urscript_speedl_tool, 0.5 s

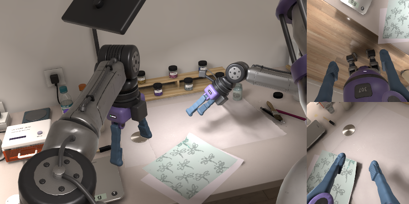R 99 655 1087, -67 73 12, 59 43 69, 60. L -91 471 646, 0 100 0, 55 0 84, 100. Camera 1519, -4 49 87, 100 9 0

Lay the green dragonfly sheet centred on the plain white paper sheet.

speedl(in_tool([0.041, -0.001, -0.056, 0.00, 0.00, 0.00]), a=5) # right
rq_move(103) # right
speedl(in_tool([0.000, 0.000, 0.000, 0.00, 0.00, 0.00]), a=5) # left
rq_move(0) # left
